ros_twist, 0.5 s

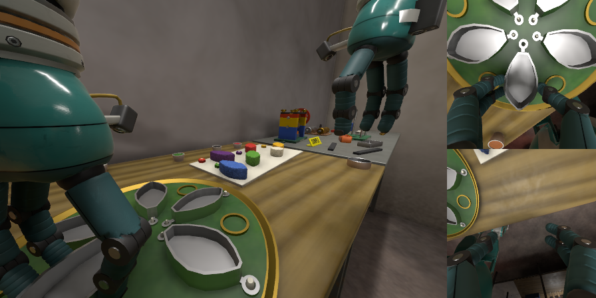R 347 -279 153, 1 0 -100, 19 -98 0, 79, tips 0 -49 146, 12 48 147, -12 48 147. L 305 63 44, 1 0 -100, -44 -90 -1, 49, tips 0 33 145, 12 -33 147, -12 -33 147. Base. Camera 186 -25 166, 94 -26 -23, -26 -96 0

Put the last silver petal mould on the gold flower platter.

right_twist: {linear: {x: 0.000, y: 0.000, z: 0.000}, angular: {x: 0.00, y: 0.00, z: 0.00}}
right_gripper: {position: 0.080}
right_thumb: {thumb_x: 0.000, thumb_y: 0.000, thumb_z: 0.000}
right_index: {index_x: 0.000, index_y: 0.000, index_z: 0.000}
right_middle: {middle_x: 0.000, middle_y: 0.000, middle_z: 0.000}
left_twist: {linear: {x: -0.003, y: -0.004, z: -0.030}, angular: {x: 0.00, y: 0.00, z: 0.02}}
left_gripper: {position: 0.034}
left_thumb: {thumb_x: 0.000, thumb_y: 0.000, thumb_z: 0.000}
left_index: {index_x: 0.000, index_y: 0.000, index_z: 0.000}
left_middle: {middle_x: 0.000, middle_y: 0.000, middle_z: 0.000}
cmd_vel: {linear: {x: 0.000, y: 0.000}, angular: {z: 0.000}}
